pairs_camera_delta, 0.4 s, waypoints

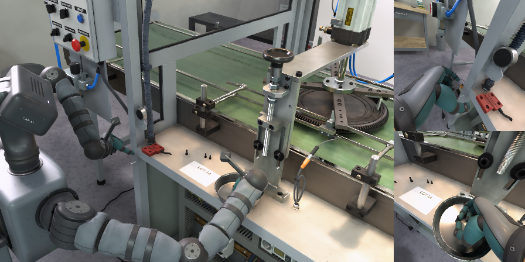R 116 192 1194, -41 61 68, 55 -43 72, 0, tips 17 35 107, 19 55 108, 7 44 68, -10 41 60, -21 40 54. L -252 56 1362, 56 31 77, 63 45 -63, 41, tips 15 -8 124, 15 -85 125, 6 -43 74, -10 -40 66, -22 -39 60. Camera 795, 2 -85 -52

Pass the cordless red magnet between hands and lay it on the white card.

R: position x=+0 y=+0 z=+0 grip=+12 thumb thumb_x=+0 thumb_y=-9 thumb_z=+1 index index_x=-1 index_y=+11 index_z=+0 middle middle_x=+0 middle_y=-1 middle_z=+4 ring ring_x=+0 ring_y=+0 ring_z=+2 little little_x=+0 little_y=-2 little_z=+3 | L: position x=+0 y=+0 z=+0 rotation rx=-0.1 ry=+0.0 rz=-0.1 grip=-1 thumb thumb_x=+0 thumb_y=+0 thumb_z=+0 index index_x=+0 index_y=+0 index_z=+0 middle middle_x=+0 middle_y=+0 middle_z=+1 ring ring_x=+0 ring_y=-1 ring_z=-1 little little_x=+0 little_y=+0 little_z=+1
